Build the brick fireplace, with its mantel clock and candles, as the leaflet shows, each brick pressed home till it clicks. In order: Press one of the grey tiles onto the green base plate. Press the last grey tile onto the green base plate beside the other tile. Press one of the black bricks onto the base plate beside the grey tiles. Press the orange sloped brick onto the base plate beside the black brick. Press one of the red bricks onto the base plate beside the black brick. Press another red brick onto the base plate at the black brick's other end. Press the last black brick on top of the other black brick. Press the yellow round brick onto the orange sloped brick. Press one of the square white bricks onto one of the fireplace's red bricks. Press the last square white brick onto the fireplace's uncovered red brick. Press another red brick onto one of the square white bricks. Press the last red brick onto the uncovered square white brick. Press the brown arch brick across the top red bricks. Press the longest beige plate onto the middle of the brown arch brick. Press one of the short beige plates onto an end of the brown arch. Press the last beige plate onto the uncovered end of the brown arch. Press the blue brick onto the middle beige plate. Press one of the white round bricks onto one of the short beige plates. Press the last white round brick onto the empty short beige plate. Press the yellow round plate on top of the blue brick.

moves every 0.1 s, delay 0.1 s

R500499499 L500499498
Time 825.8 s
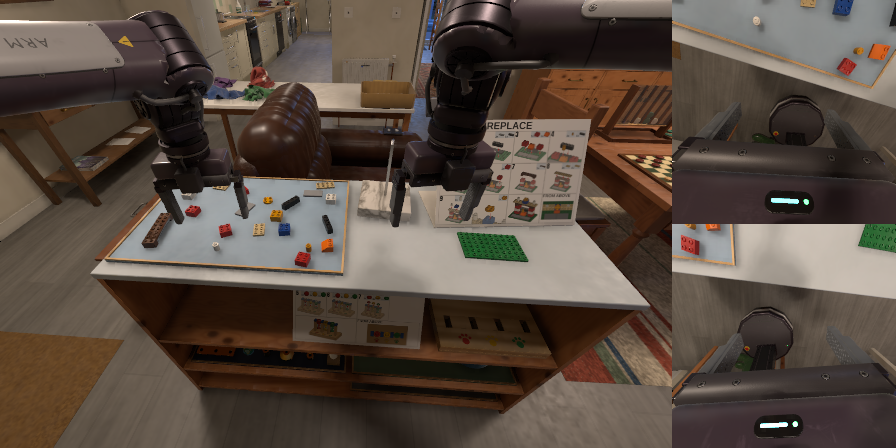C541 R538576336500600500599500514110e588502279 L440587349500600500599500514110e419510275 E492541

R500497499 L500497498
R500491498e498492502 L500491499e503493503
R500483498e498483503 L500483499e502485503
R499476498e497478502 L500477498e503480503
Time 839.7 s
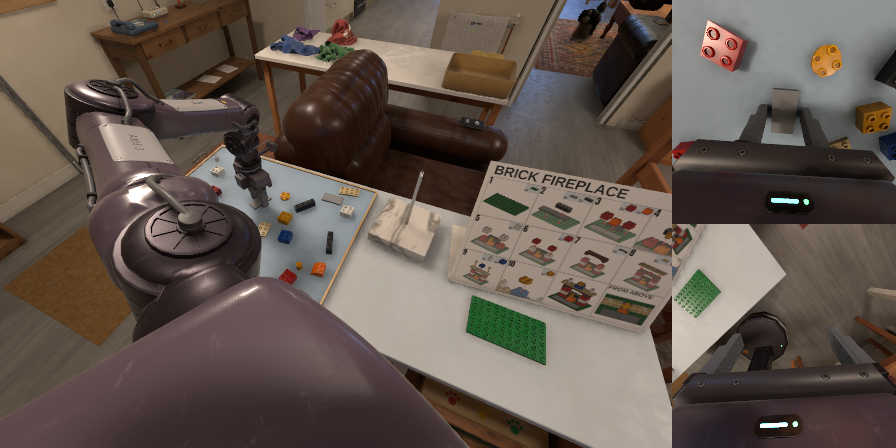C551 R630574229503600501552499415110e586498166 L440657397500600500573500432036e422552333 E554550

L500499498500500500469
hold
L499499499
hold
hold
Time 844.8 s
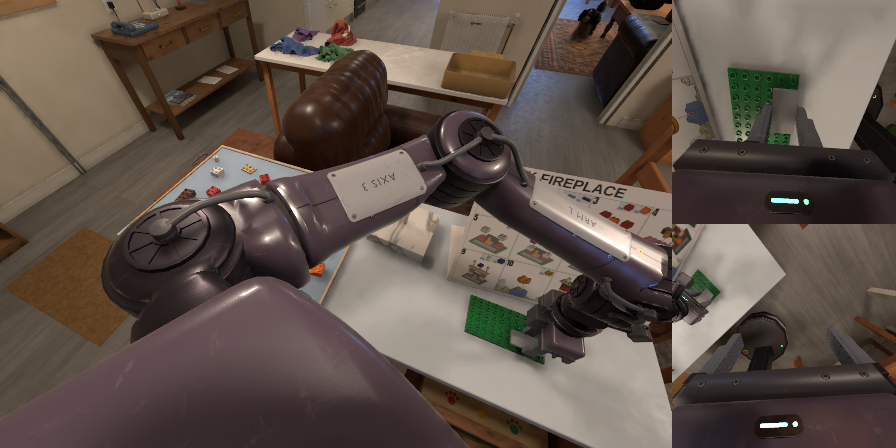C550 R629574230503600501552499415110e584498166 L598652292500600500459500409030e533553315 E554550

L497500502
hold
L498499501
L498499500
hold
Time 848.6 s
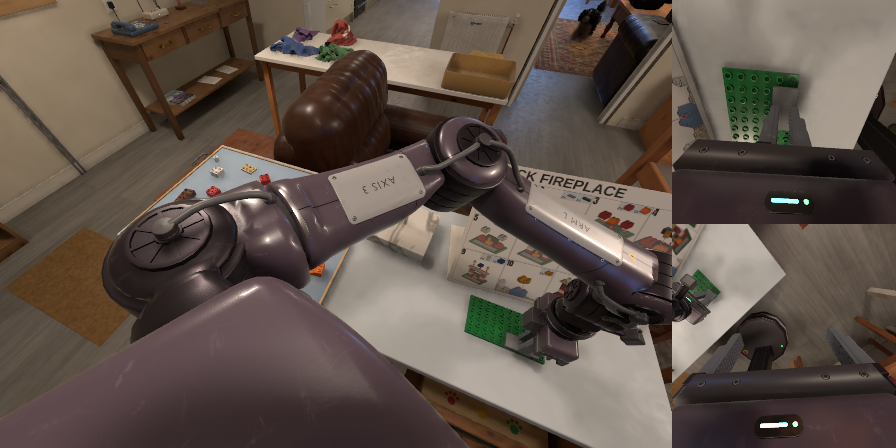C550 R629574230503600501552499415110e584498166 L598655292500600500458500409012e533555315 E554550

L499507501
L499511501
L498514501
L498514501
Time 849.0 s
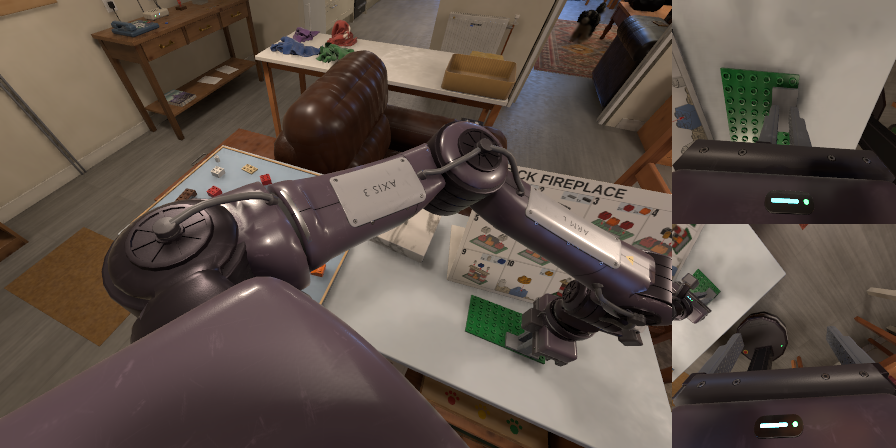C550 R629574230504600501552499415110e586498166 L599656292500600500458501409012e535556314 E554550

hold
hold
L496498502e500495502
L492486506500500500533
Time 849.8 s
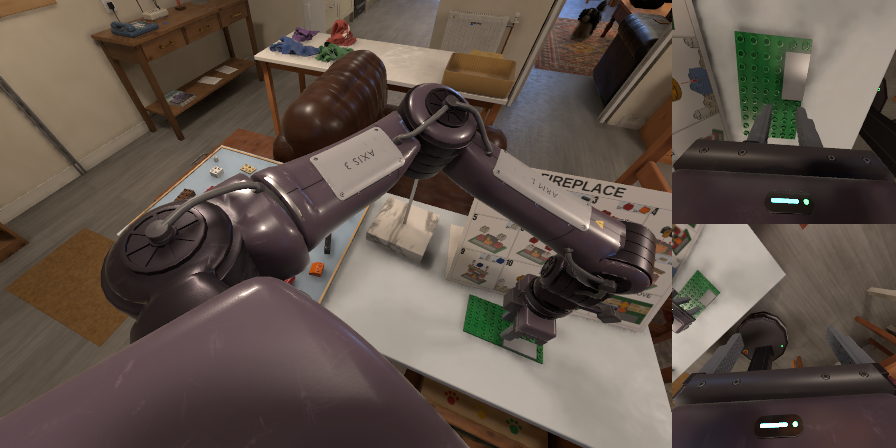C550 R629574230503600501552499415110e584498166 L587649301500600500459500409038e526550325 E554550

L456497535e463492531
L457498535e462493527
L457497534500499500500e460494524
L456496535
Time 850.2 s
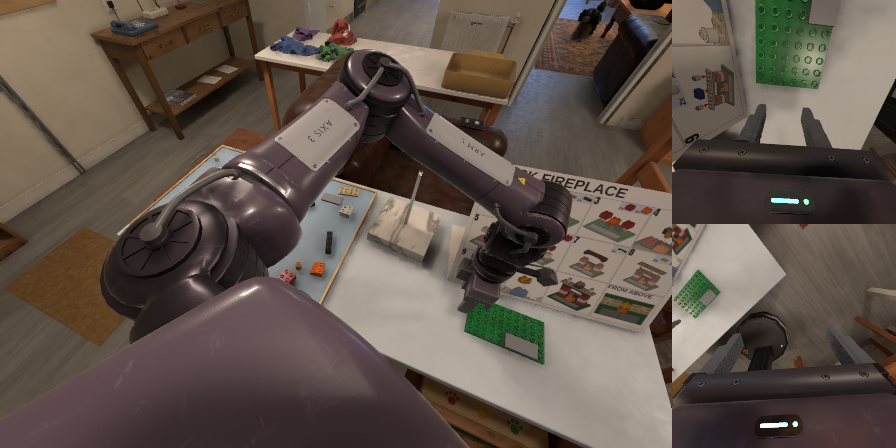C550 R629574229503600501552499415110e585498165 L568648316500600500459500409045e509546339 E554550

L456496535
L456497535
L457497534500499501500
L457497535e457496507
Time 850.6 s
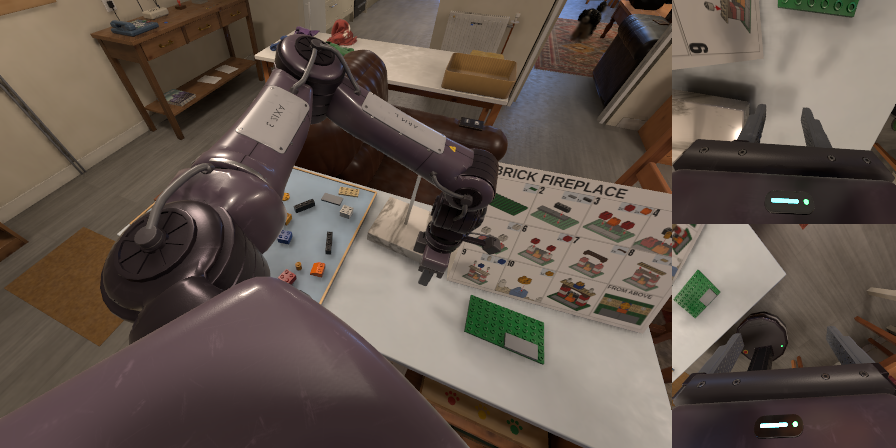C551 R629574229503600501552499415110e585498165 L549646331501600500460500408045e487544348 E554550

L458497536
L459497536
L460496538500499500500
L462497540
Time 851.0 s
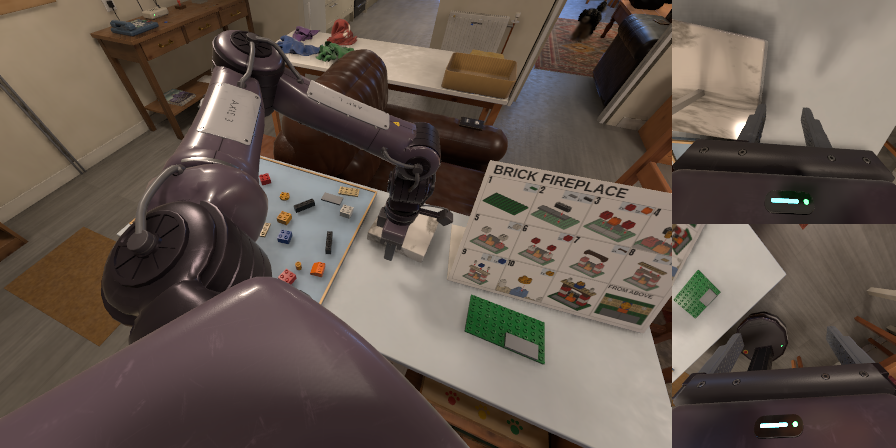C551 R629574229503600501552499415110e585498165 L531645347500600500461500408045e466544350 E554550

L465497542e471503496
L467497543e477502496
L469496544500499500500e484502496
L470496545e490502497
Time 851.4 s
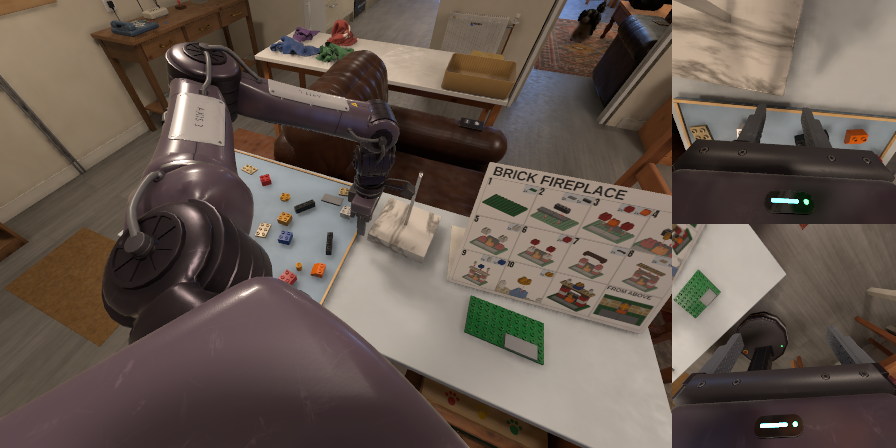C551 R629575229503600501552499415110e586499165 L516645366500600500462500408045e451547348 E554550

L471496546e494501498
L470496546e497502499
L471498545501499501500e501504501
L472501543
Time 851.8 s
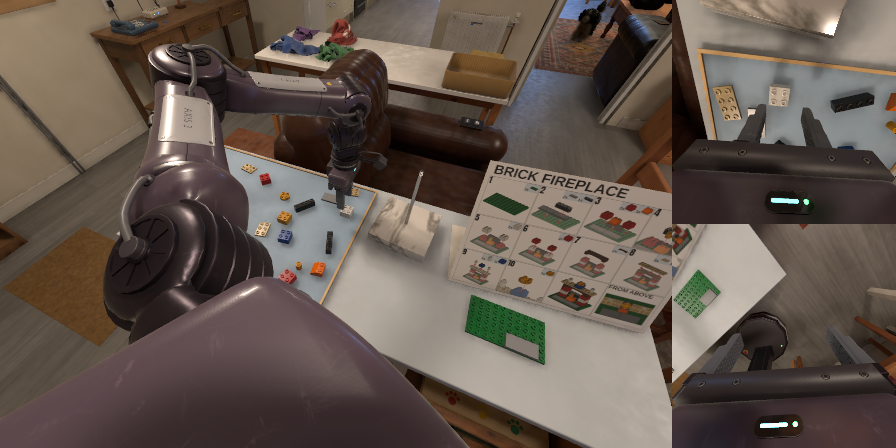C551 R629574229503600501552499415110e585498165 L503642387500600499462500407045e446546346 E554550

L478508535
L484513526
L491513513
L497509503
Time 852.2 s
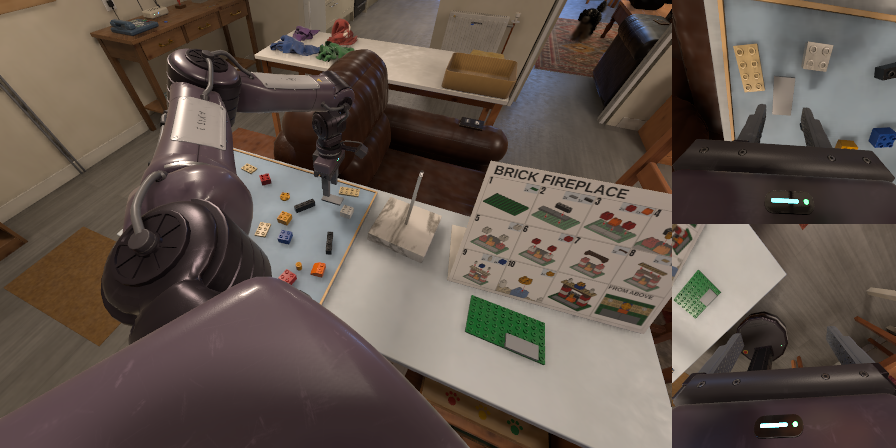C551 R629574229503600501552499415110e585498165 L494647401500600499463499407045e450548347 E554550

L499504499
hold
hold
hold
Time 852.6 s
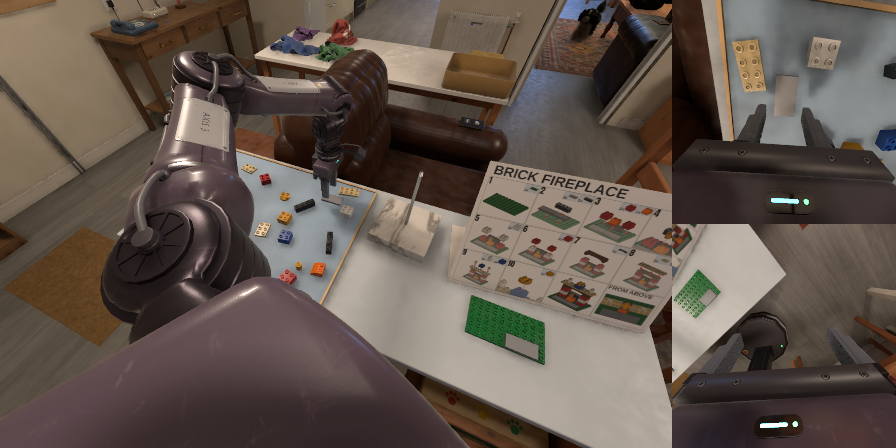C551 R629574229503600501552499415110e585498165 L493649402500600500463500407045e451549348 E554550

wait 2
L501499498
L501498497
L501498497
hold
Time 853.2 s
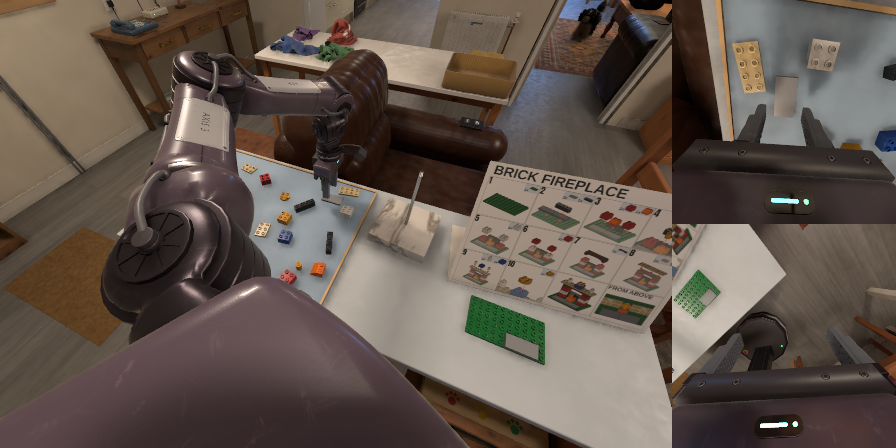C551 R629574229503600501552499415110e585498165 L494649401500600500463500407045e451549348 E554550

hold
L499505498500499499500
L499511498
L499513499
L500513499e507509502
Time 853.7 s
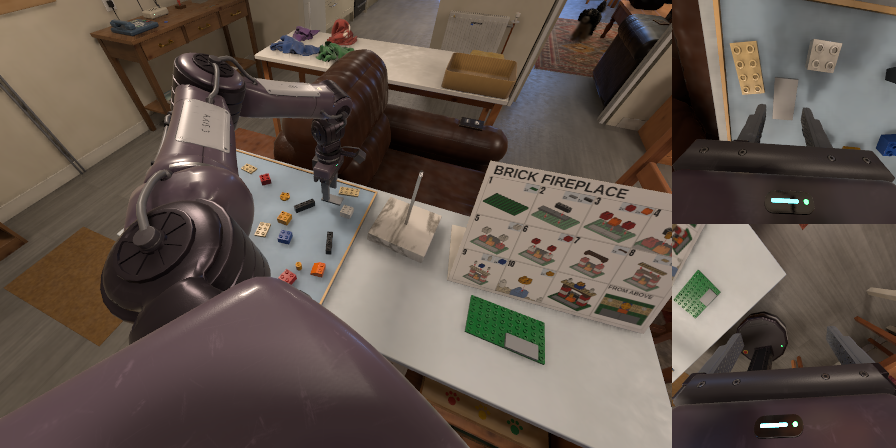C551 R629574229503600501552499415110e585498165 L494652401500600500464500407045e451550348 E554550

L500510498e504510502
L499506498e503507500
hold
hold
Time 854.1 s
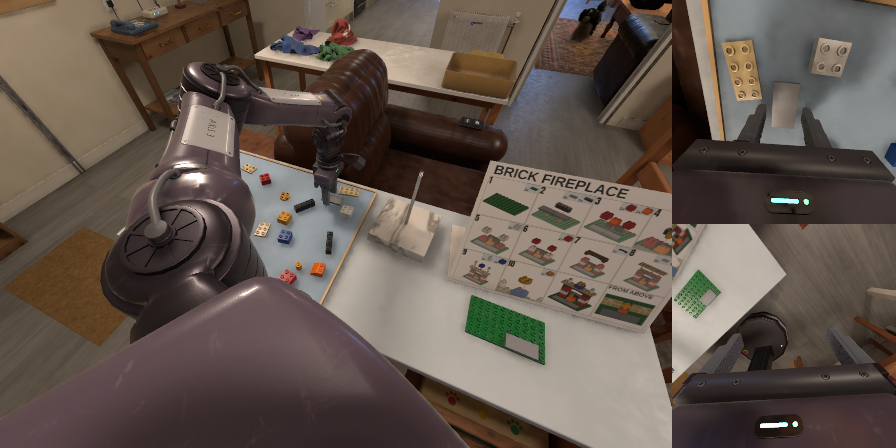C551 R629574229503600501552499415110e585498165 L494656401500600500464500407045e452553348 E554550

L500499498500500500460
L500499498500500500460
L500499499500500500460
hold
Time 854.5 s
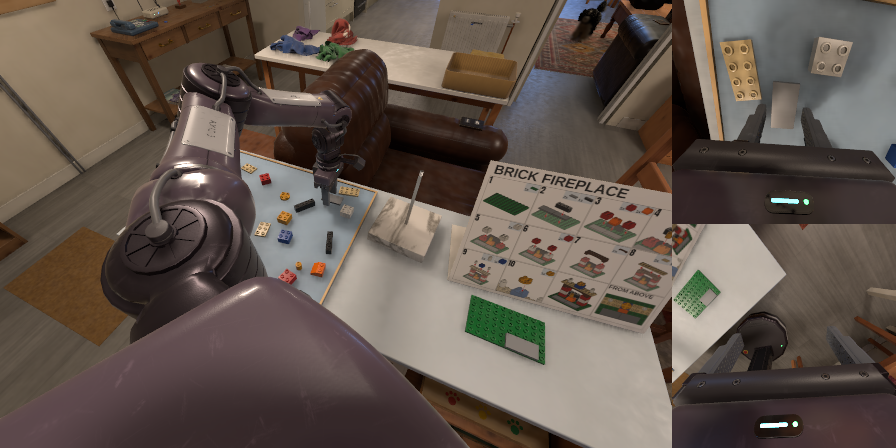C551 R629574229503600501552499415110e585498165 L494656401500600500464500407040e452553348 E554550

L500499498500500500467
hold
hold
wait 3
L502486496
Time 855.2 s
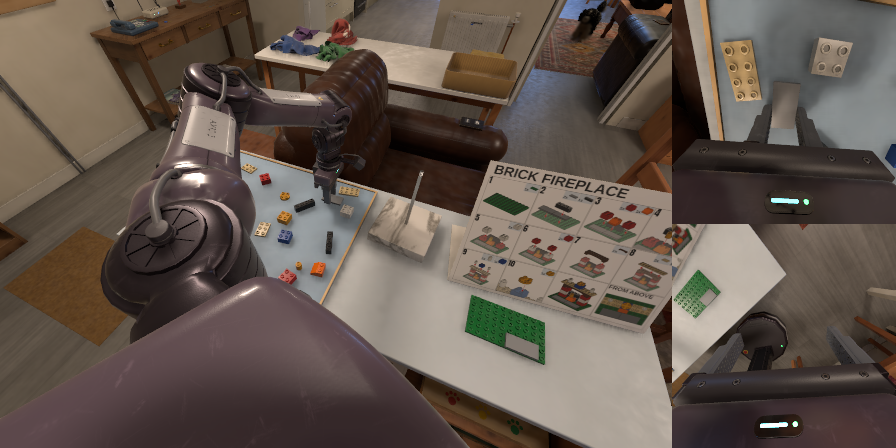C551 R629574229503600501552499415110e585498165 L494657401500600500464500407030e452553348 E554550

L505474490
L512471477
L519477464500501501500
L525486458
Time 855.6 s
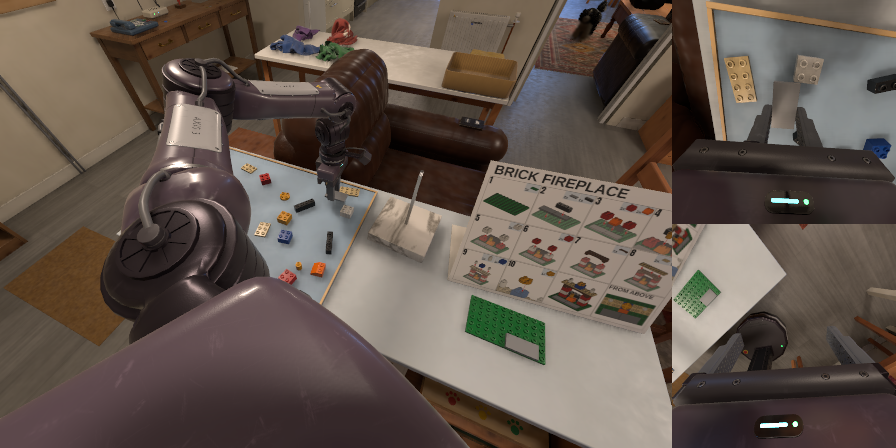C551 R629574229503600501552499415110e585498165 L498647394500600500464500407030e448551347 E554550

L528495455500501500500
L527499454
L527500454
L528500454e514496504
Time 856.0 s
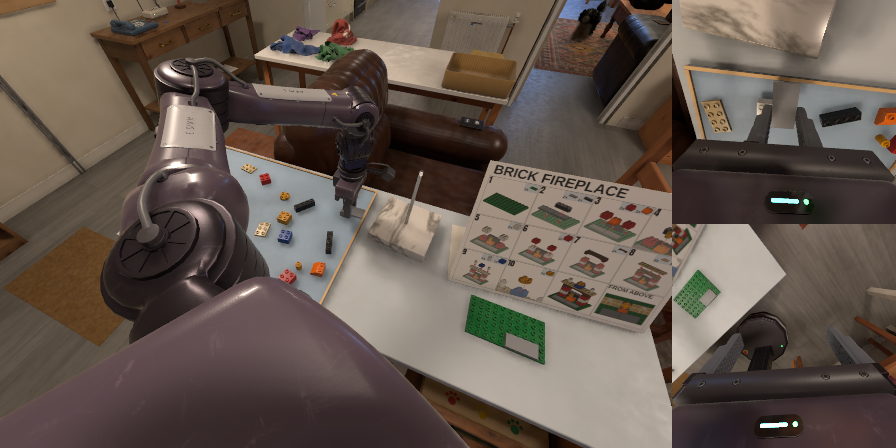C551 R629574229503600501552499415110e585498165 L510645375500600500463500407030e446551347 E554550

L528500454500501500500
L530500455
L531501456499501500500
L533500458
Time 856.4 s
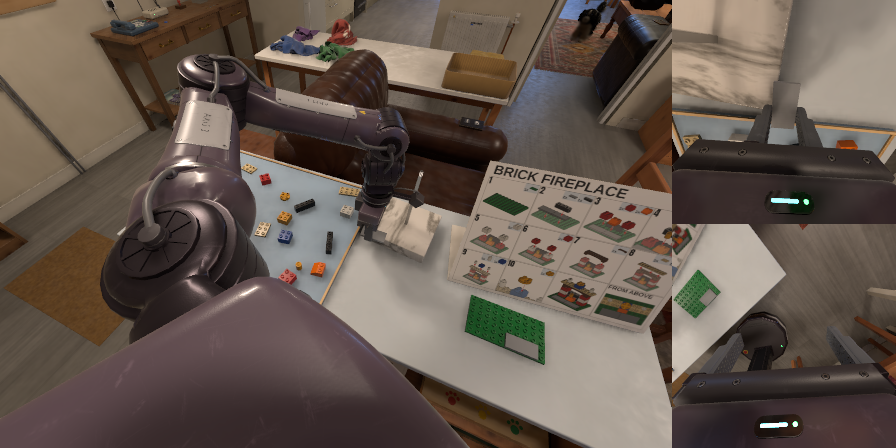C551 R629574230503600501552499415110e585498166 L523646356500600501462500408030e453550349 E554550

L534500460e539496504
L536500461
L537500462500501500500
L537500462
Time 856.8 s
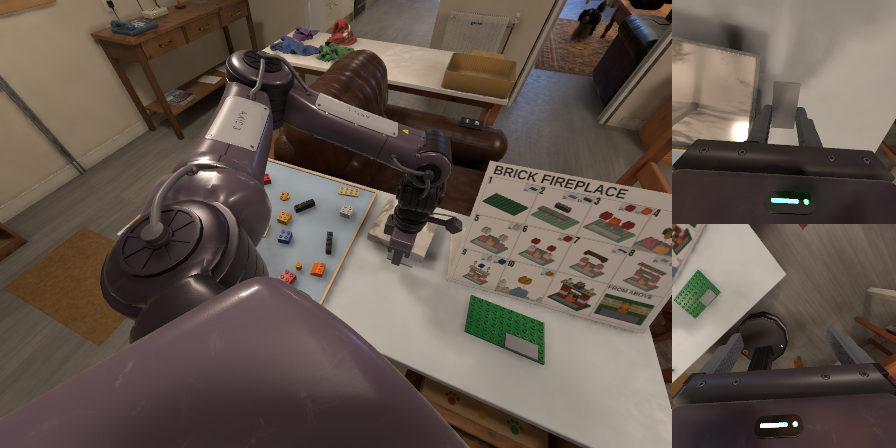C551 R629574229503600501552499415110e585498165 L539646339500600500461500408030e469550351 E554550

L538500463500501499500
L538500464
L537500464e547501486
L538500463500501500500e550496481
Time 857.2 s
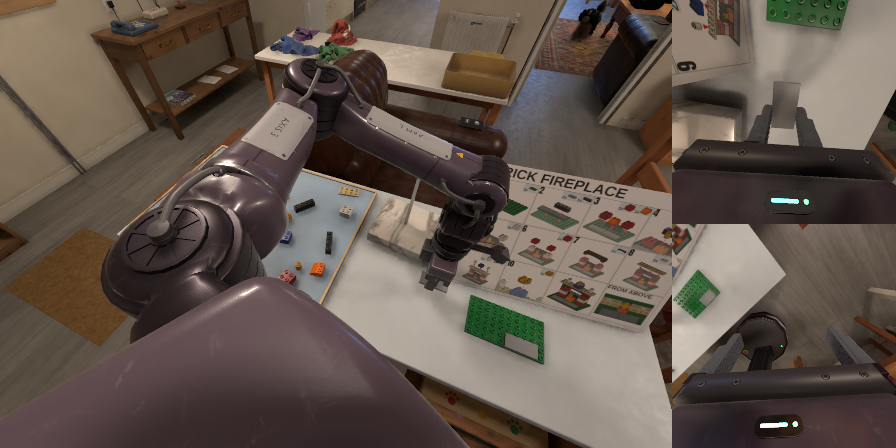C551 R629574229503600501552499415110e585498165 L556647323500600500460500408030e489551348 E554550

L538500463e550493476
L537500464e545496475
L535502466
L529506472
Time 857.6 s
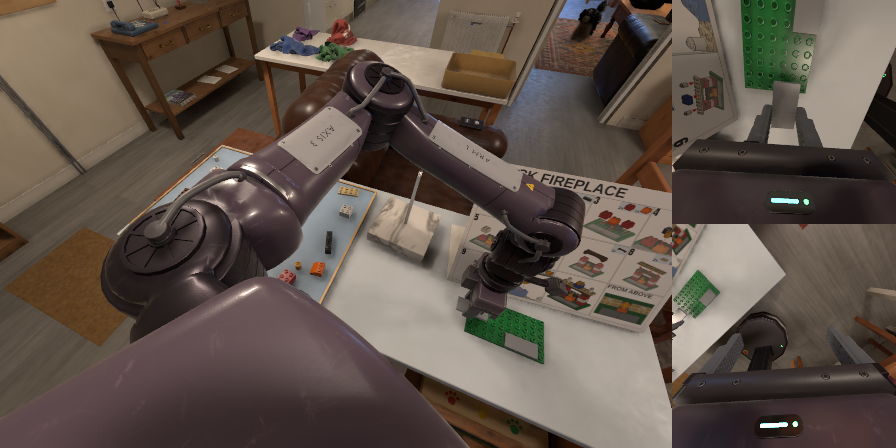C550 R629574229503600501552499415110e584499166 L573647307499600500459500409030e510550339 E554550

L521509479500501499500
L511508488
L504507496
L500504500
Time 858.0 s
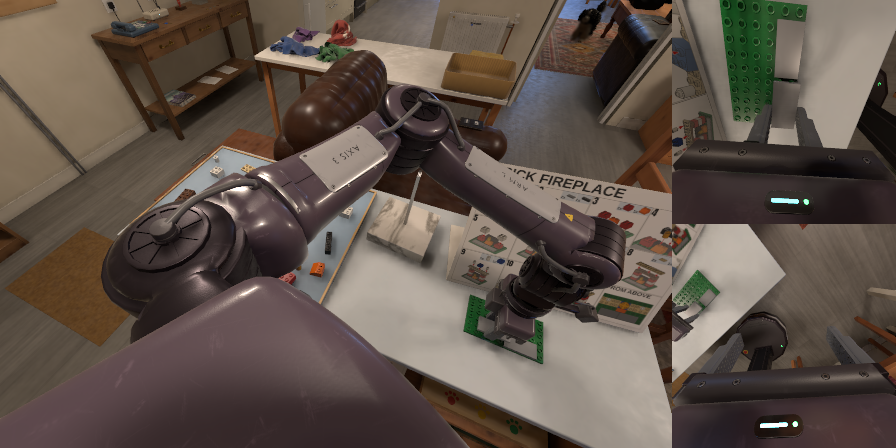C550 R629575229503600501552499415110e584498166 L581651299500600500459500409030e520553331 E554550

L498501500
hold
hold
hold
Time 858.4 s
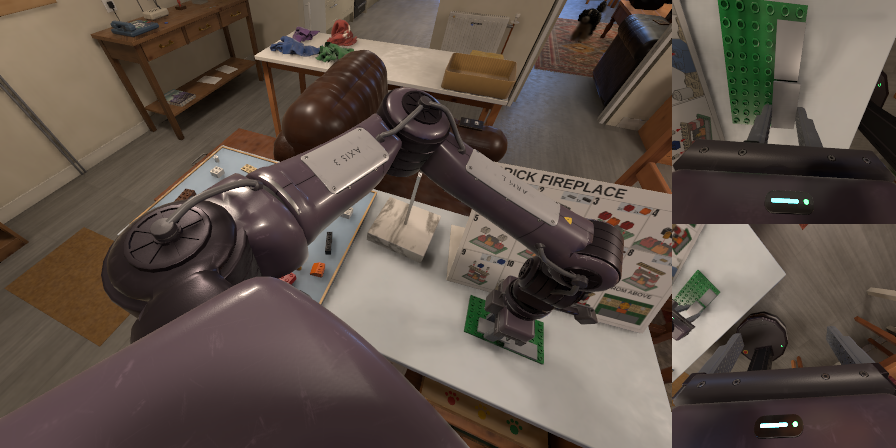C550 R629575229503600501552499415110e585498165 L582652299500600500459500409030e521554330 E554550

hold
L498500501
L497500502
hold
hold
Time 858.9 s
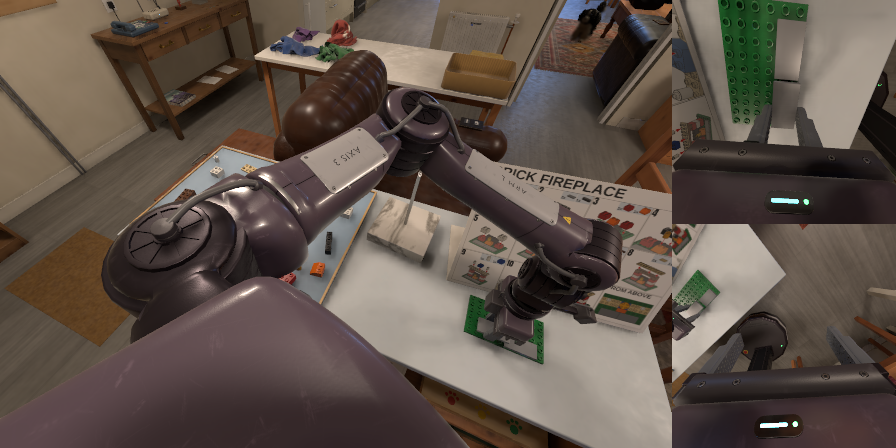C550 R629575229503600501552499415110e585498165 L581652299500600500459500409030e521554331 E554550

L499499500
hold
L499501500
L498505501
L497507501
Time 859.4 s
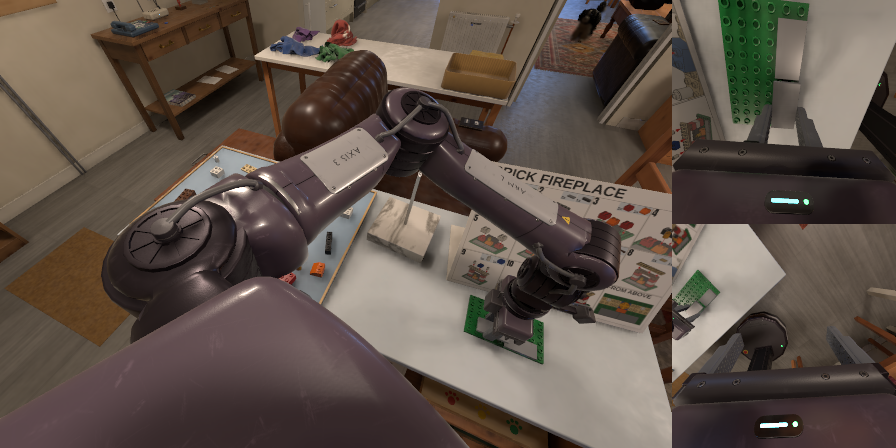C550 R629575229503600501552499415110e585498166 L581653300500600500459500409030e521554331 E554550

L498507501
L499506500
L499504500
L499502500
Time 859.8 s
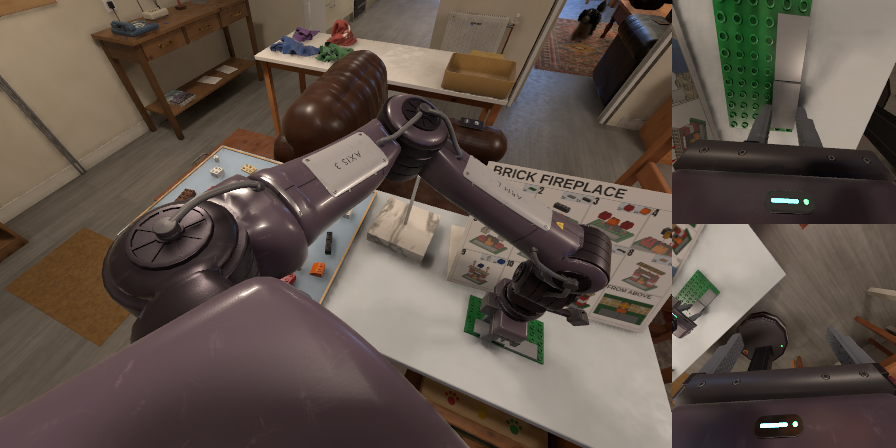C550 R629575229503600501552499415110e585498165 L581656300500600500459500409030e521556330 E554550

hold
L499500499
L499501500
L499502500
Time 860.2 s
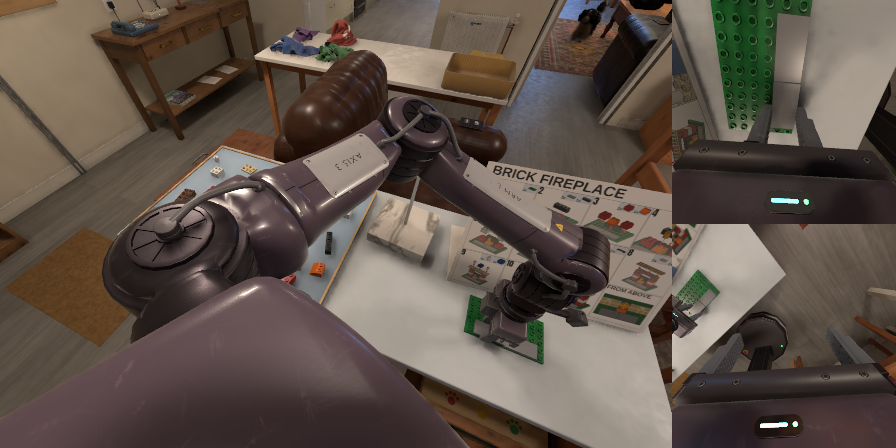C550 R629575229503600501552499415110e585498165 L581657300500600500459500409030e521556330 E554550

L498503500
L498504500
hold
hold
L498502500
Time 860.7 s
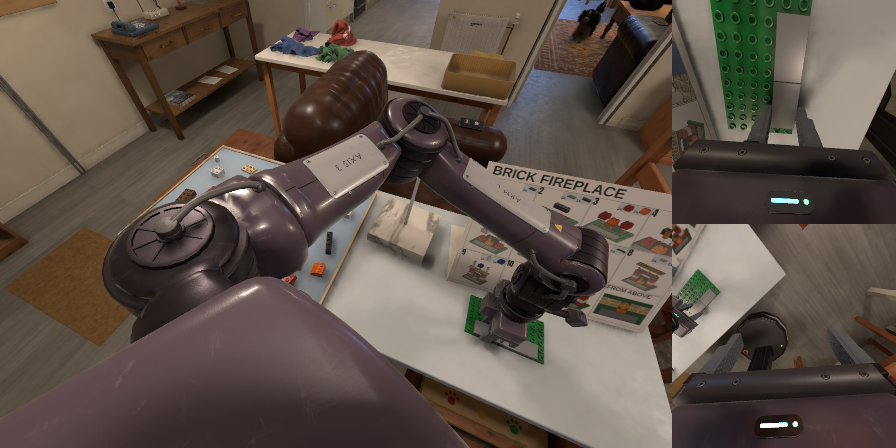C550 R629575230503600501552499415110e585498166 L582657300501600500459500409030e521557330 E554550

L498500500500500501510
L498500500500500501507
L498500500500500500500
hold
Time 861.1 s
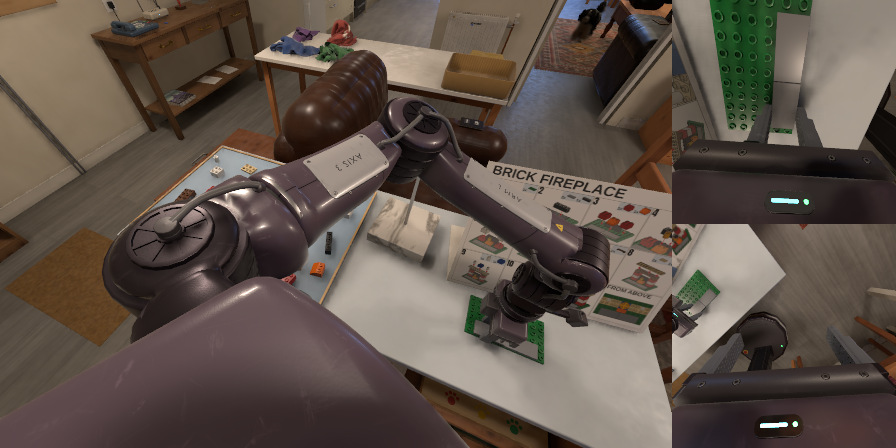C550 R629575230503600501552499415110e585498166 L581657300500600500459500409036e521557330 E554550

hold
hold
hold
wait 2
L499495500
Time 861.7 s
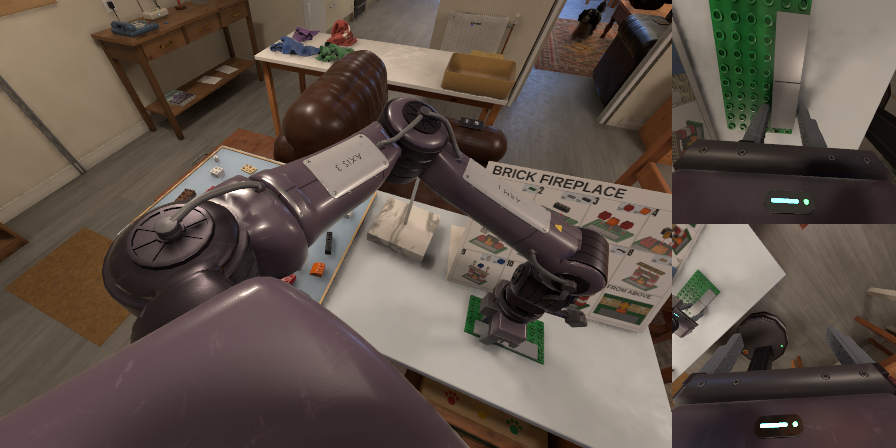C550 R629575229503600501552499415110e585498165 L581657300500600500459500409037e521557330 E554550

L499492500
L502494499
L504498498
L503500498
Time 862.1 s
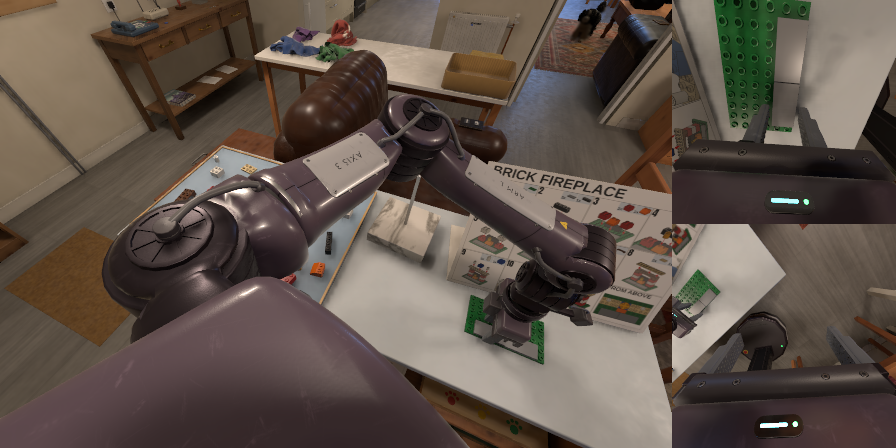C550 R629575229503600501552499415110e585498165 L582655299500600500459500409037e521556330 E554550

hold
hold
L498499500500500500475
hold
hold
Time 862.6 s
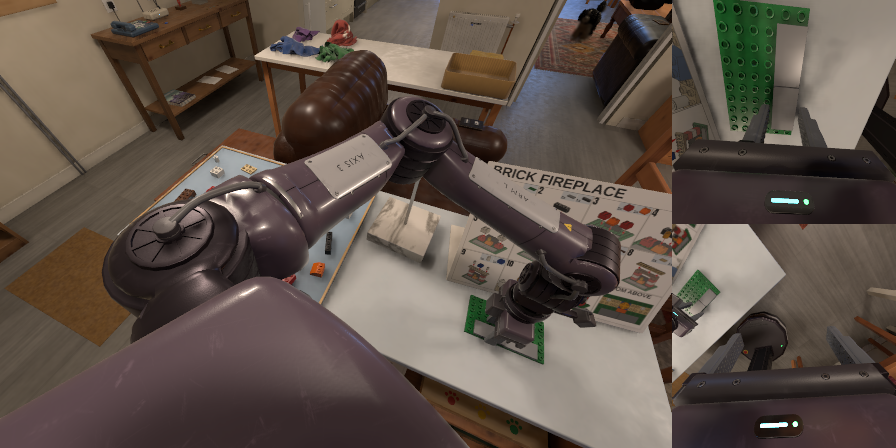C550 R629575229503600501552499415110e585498165 L583655299500600500459500409037e522556329 E554550

hold
hold
hold
hold
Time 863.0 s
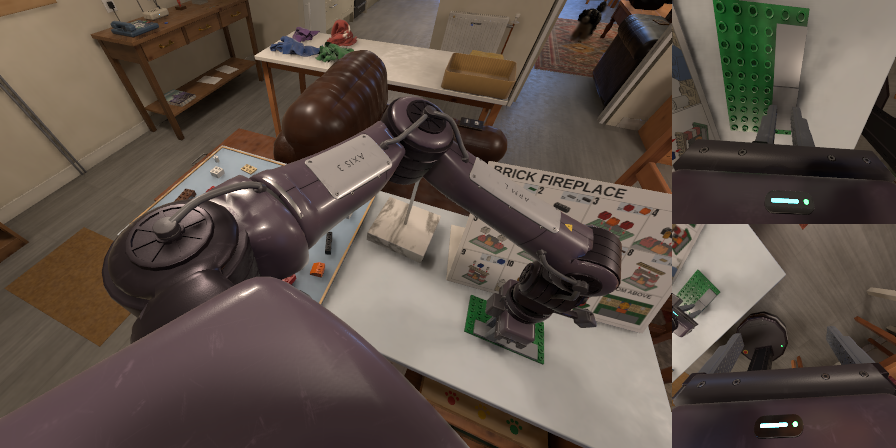C550 R629575229503600501552499415110e585498166 L583655299500600500459500409012e522556329 E554550

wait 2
L499502501
L499505501
L498507500
L498508500
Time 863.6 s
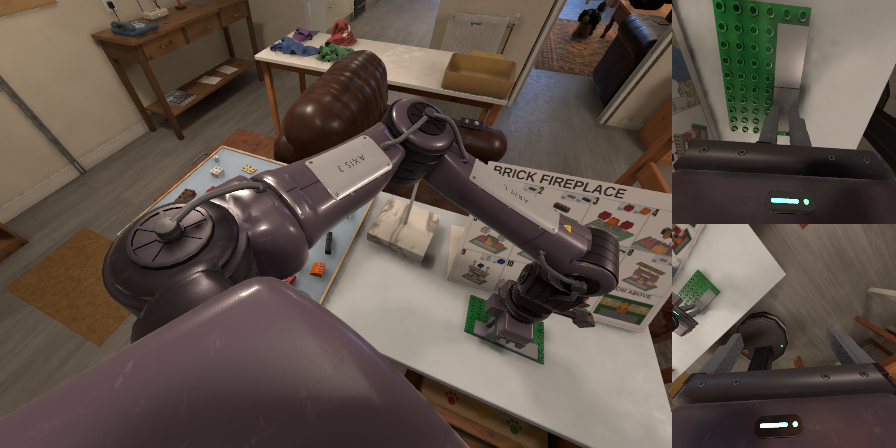C550 R629575229503600501552499415110e585498166 L583656299500600500459500409012e523557329 E554550

L498511500e502504497
L498515500e503504496
Le502506497
hold
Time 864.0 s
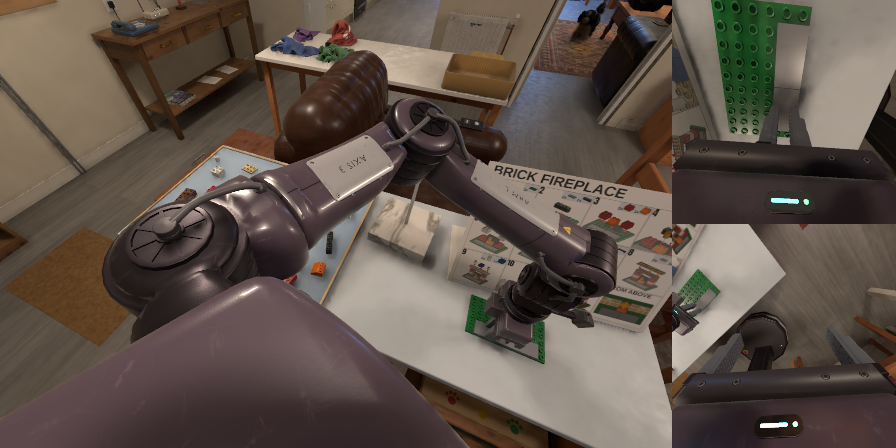C550 R630574230504600501552499415110e586498166 L584656300500600500459500409013e524556329 E554550

hold
L497500501500499500500
L493488504500498500517
L481479515500495500500
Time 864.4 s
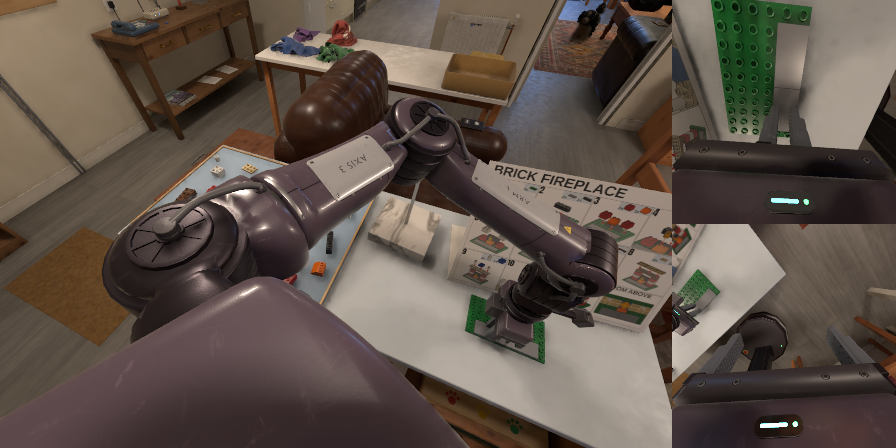C550 R630574230503600501552499415110e585498167 L584656300500600500459500409012e523556329 E554550

L468478526500492500500
L460486531500491499500e462490528
L458493534500491500500e460493527
L459496535500490500500e459495522
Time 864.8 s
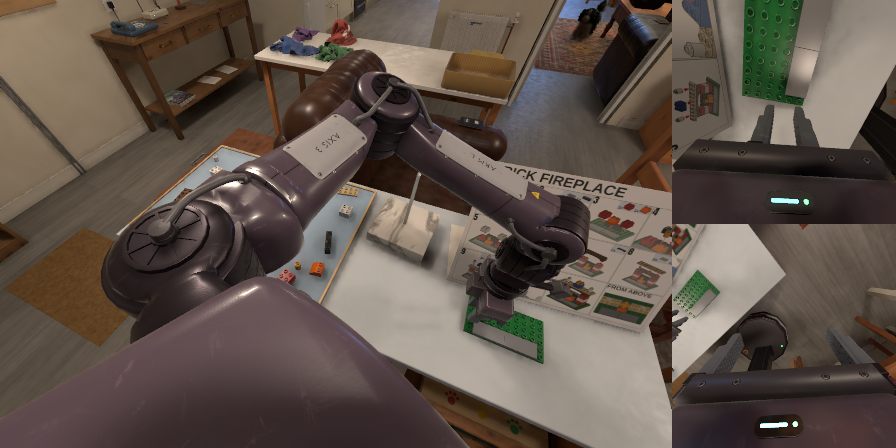C550 R629574229503600501552499415110e584498166 L571649309500600500469500405030e510551339 E554550

L461497534500490500500
L461497533500491501500
L460497533500491501500
L459497534500490500500
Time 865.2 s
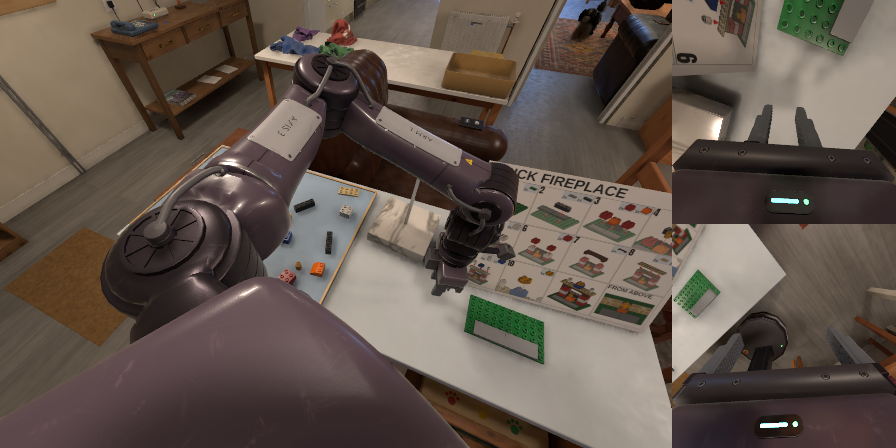C551 R629574229503600501552499415110e585498165 L554647324500600500483500401030e490550348 E554550

L459496534500490500500
L460496534500491500500e456496503
L460497534500491500500
L460497533500491500500
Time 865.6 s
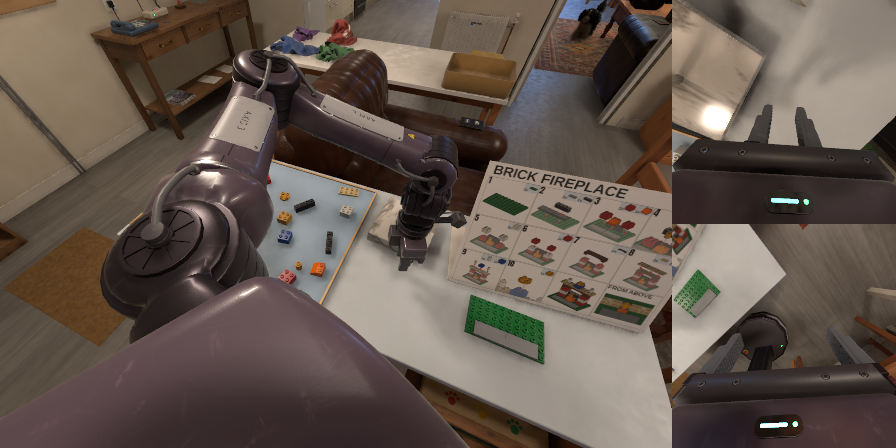C551 R629574229503600501552499415110e585498165 L537646339500600500498500400030e469549351 E554550

L460497533500490501500
L461497534500490501500
L461497534500491500500
L460496533501491500500
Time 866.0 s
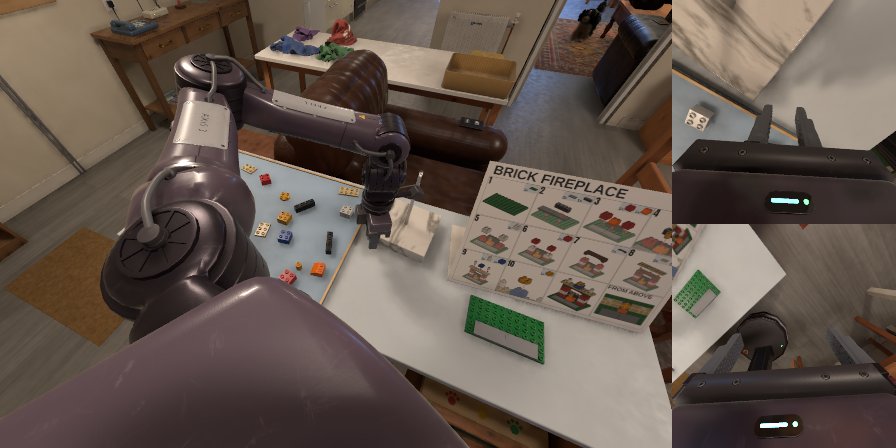C551 R629574229503600501552499415110e585498165 L519645354500600500513500401030e450550348 E554550

L460496533501490500500
L460496533500490500500
L461497533500491500500
L461497533500491501500
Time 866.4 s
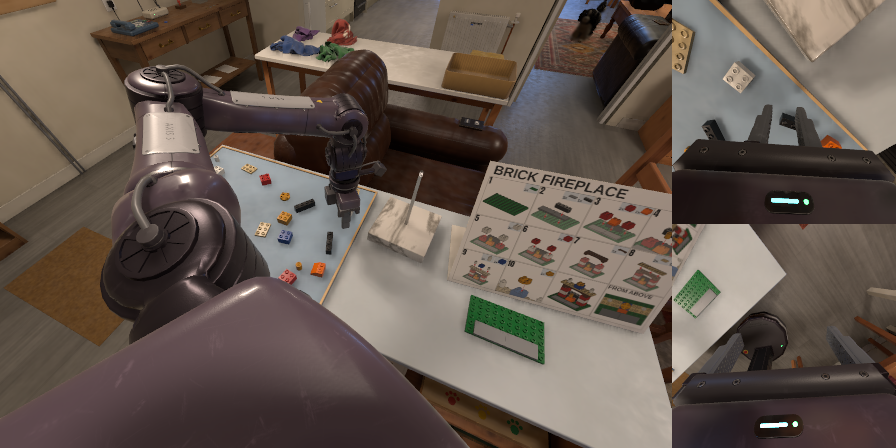C551 R629574229503600501552499415110e585498165 L501644369501600500527500404030e436552343 E554550

L461497533501490501500
L462499532501490500500
L463502530500491500500
L470508524500493500500
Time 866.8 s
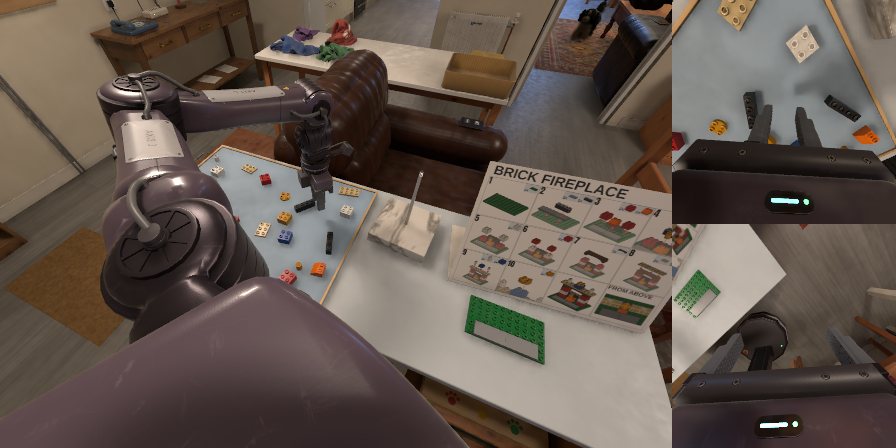C551 R629574230503600501552499415110e585498165 L484643384500600500541500409030e430553339 E554550

L480513516501494500500
L490512508501496501500
L496508502
L500504499
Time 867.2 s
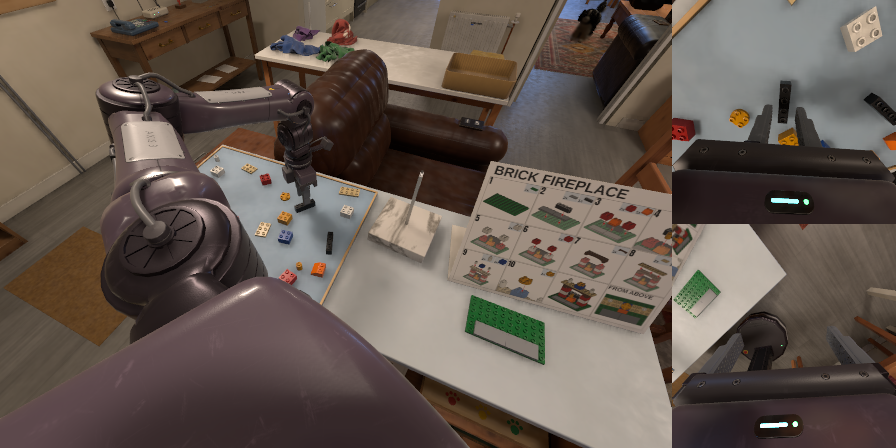C551 R630574229504600501552499415110e586498165 L475648392500600500549500413030e430554339 E554550

hold
hold
hold
hold
hold
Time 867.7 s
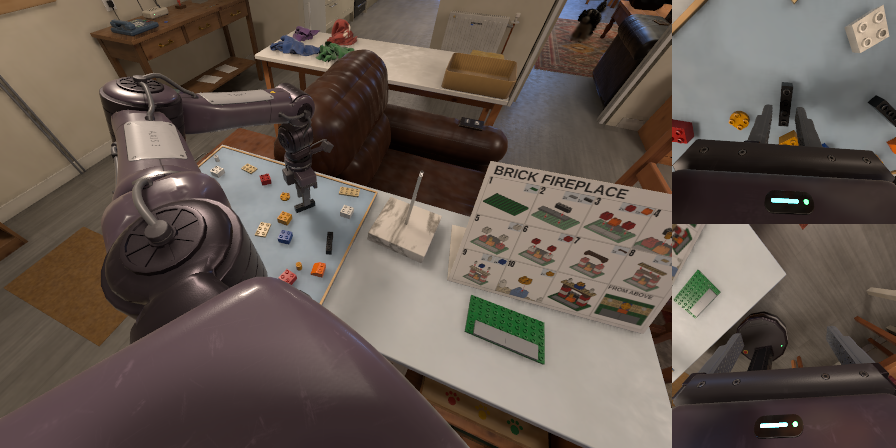C551 R630574229503600501552499415110e586498165 L475649392500600500549500413030e430554339 E554550

L500498498
L501498497
hold
hold
hold
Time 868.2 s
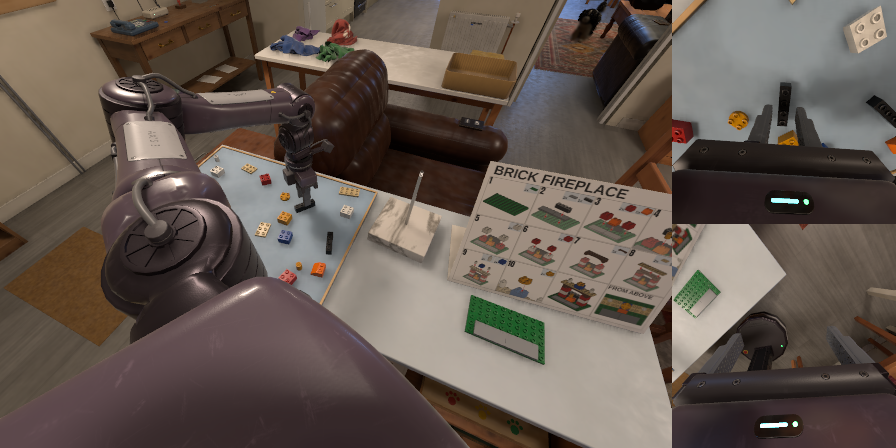C551 R630574229503600501552499415110e586498165 L475649392500600500549500413030e430554339 E554550

L499504499
L499509499
L500511499
L500511498
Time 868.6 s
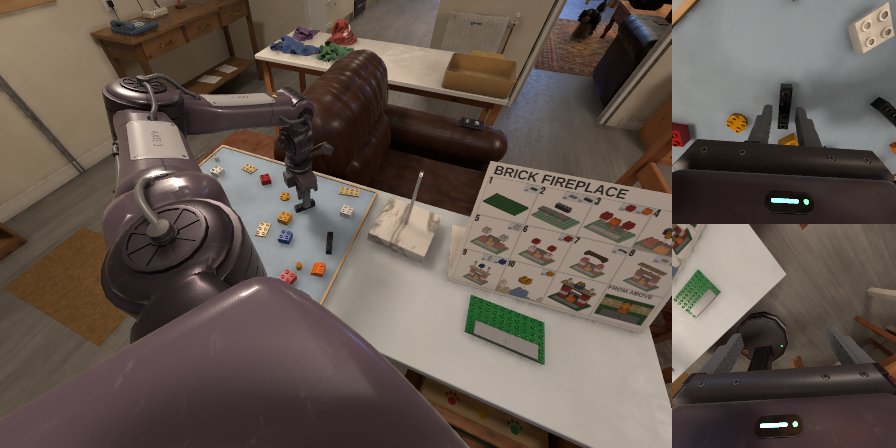C551 R630574229503600501552499415110e586498165 L475652392500600500549500413030e431554339 E554550

L500509498
L500505499
L500502499
L499500498500499500500
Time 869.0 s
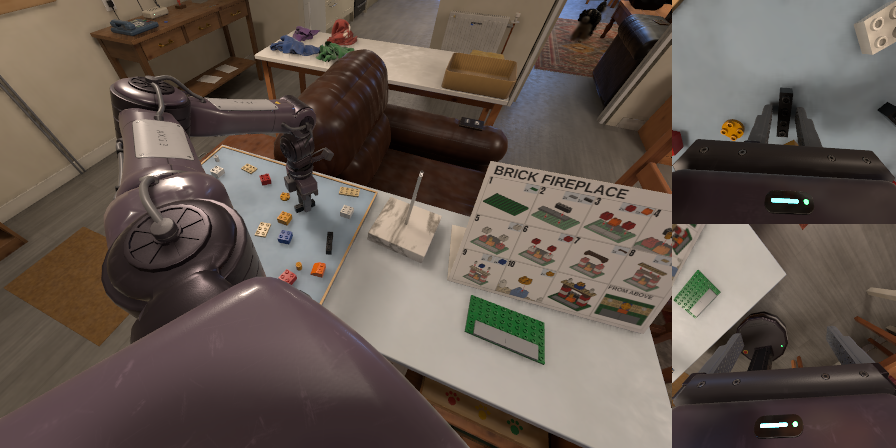C551 R630574229503600501552499415110e586498165 L475656392500600500549500413030e432554340 E554550

hold
L500498499500500500470
hold
L500499499
